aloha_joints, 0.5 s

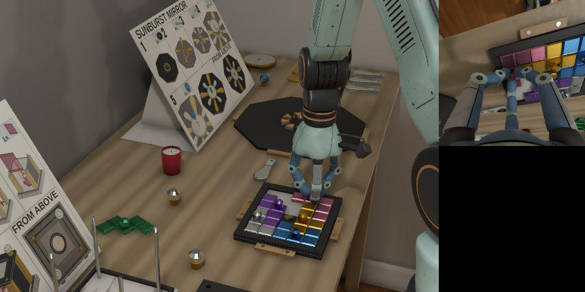R joints 51 27 123 15 26 -110, 220 -315 33, -3 1 -100, 69 72 -1, 11, tips 0 -12 147, 11 6 147, -13 7 146. Torso joints 249. Base. Camera 32 677 671, 32 -82 -48, -93 -36 1
[0.891, 0.475, 2.151, 0.254, 0.452, -1.921, 0.08, 0.000, -0.012, 0.147, 0.011, 0.006, 0.147, -0.013, 0.007, 0.146, 0.249, 0.000, 0.000, 0.000]

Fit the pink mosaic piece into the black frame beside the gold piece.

[0.890, 0.478, 2.152, 0.256, 0.448, -1.922, 0.18, 0.000, -0.021, 0.146, 0.017, 0.010, 0.146, -0.019, 0.011, 0.146, 0.249, 0.000, 0.000, 0.000]
